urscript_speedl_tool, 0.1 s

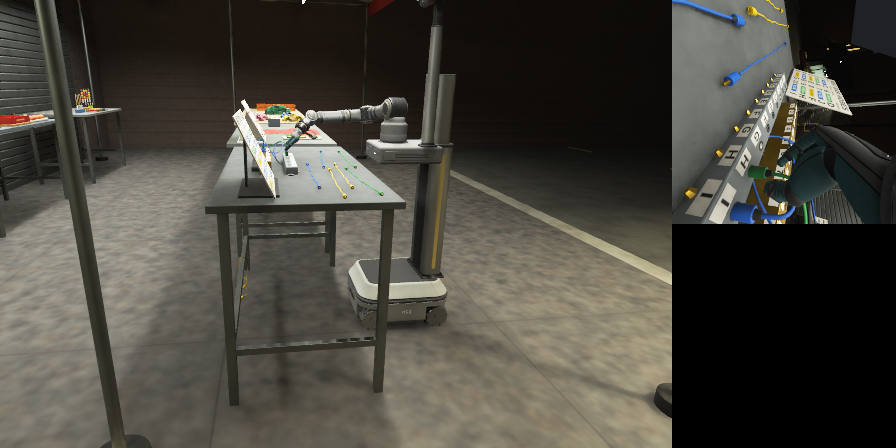R -240 309 2190, -60 79 -7, -8 -15 -99, 13, tips 12 22 105, 13 57 106, 5 37 62. Base. Camera 1203, 1 31 95, 100 -2 0

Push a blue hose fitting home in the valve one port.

speedl(in_tool([0.003, -0.002, -0.046, 0.00, 0.00, 0.00]), a=5)
rq_move(215)
set_thumb([0.000, 0.000, 0.000])
set_index([0.000, 0.000, 0.000])
set_middle([0.000, 0.000, 0.000])
set_base([0.000, 0.000, 0.00])
